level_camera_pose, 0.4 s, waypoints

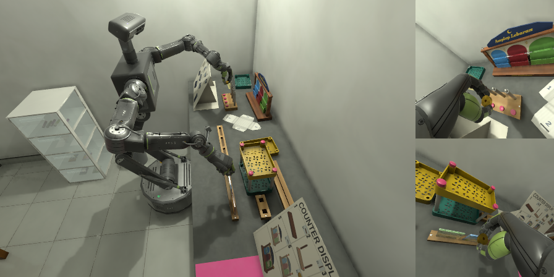R 12 772 579, 0 100 0, 96 0 -28, 20, tips 15 28 124, 23 63 126, 6 63 125, -11 43 56, -22 42 51. L 72 709 1281, 0 100 -1, -70 0 -72, 20, tips 15 -28 124, 23 -62 125, 6 -63 125, -10 -43 56, -22 -42 51. Base. Camera 925, -6 69 72, 100 8 0
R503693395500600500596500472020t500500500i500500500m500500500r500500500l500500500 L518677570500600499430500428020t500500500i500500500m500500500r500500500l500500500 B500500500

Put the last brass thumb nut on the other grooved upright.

R511683416500600500599500485005t501514497i499492498m501495498l501499501 L526668590500600499435499424005t501487496i499505499m500509496l501500500
